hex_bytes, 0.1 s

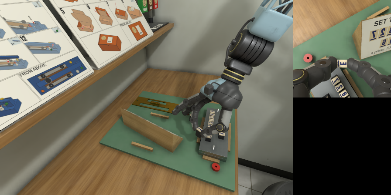R 152 395 379, -45 87 -22, -51 -5 86, 13, tips 0 -19 176, 30 101 173, 0 17 178, -30 102 173. Camera 511, -4 56 83, 100 8 0

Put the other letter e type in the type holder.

7468047658787FC736FFF800800800800800800800800800800800800
